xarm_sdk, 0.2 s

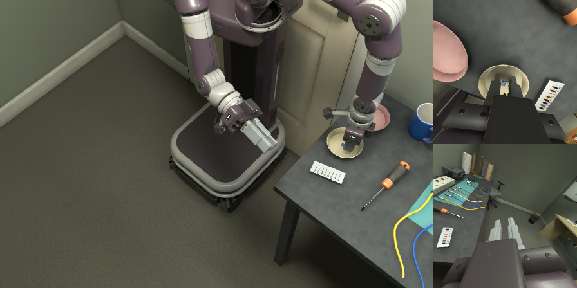R 302 427 258, 13 98 -16, 82 -1 57, 16. L 20 528 25, 0 1 -100, 95 31 0, 20. Camera 783 758 1224, -35 -38 -86, -68 73 -4
right.set_servo_cartesian([301.7, 427.5, 257.5, 106.1, -53.7, 159.4])
right.set_gripper_position(145)
left.set_servo_cartesian([20.4, 527.8, 24.8, 179.8, -0.3, 107.9])
left.set_gripper_position(185)

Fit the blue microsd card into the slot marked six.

right.set_servo_cartesian([301.7, 427.2, 257.7, 106.1, -53.7, 159.4])
left.set_servo_cartesian([20.9, 527.9, 16.6, 179.7, -0.4, 107.9])
